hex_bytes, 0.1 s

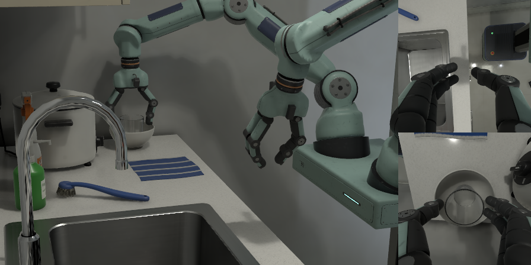R -217 544 2108, 1 100 0, -96 0 -29, 91, tips 0 -58 176, 15 56 178, -15 55 178. L 167 456 1453, -16 96 24, 95 8 30, 28, tips 0 26 177, 15 -25 178, -15 -25 178. Camera 1544, 0 27 96, 100 -1 0

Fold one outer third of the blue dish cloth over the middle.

7FE8007E180080080067B800800800800800800800800800800800800800800800D0E800800800800800800800800800
